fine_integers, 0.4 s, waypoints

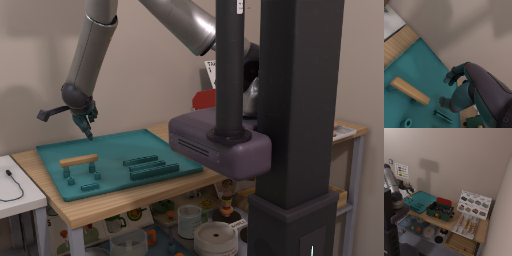R 539 210 141, 23 -37 -90, 94 -14 30, 34, tips 15 23 124, 23 71 125, 6 72 126, -10 40 66, -22 39 60. Base. Camera -650 665 520, 78 -56 -29, -59 -81 -1
53883,20971,14137,20853,16982,-785,3365,1462,2254,12412,2348,7074,12486,615,7164,12552,-988,3989,6634,-2161,3883,6000,0,0,0

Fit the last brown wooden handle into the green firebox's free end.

54334,24686,9249,19470,17315,-544,3395,1472,2225,12417,2346,7091,12489,612,7159,12555,-993,3990,6643,-2159,3908,5983,3,-4,-1
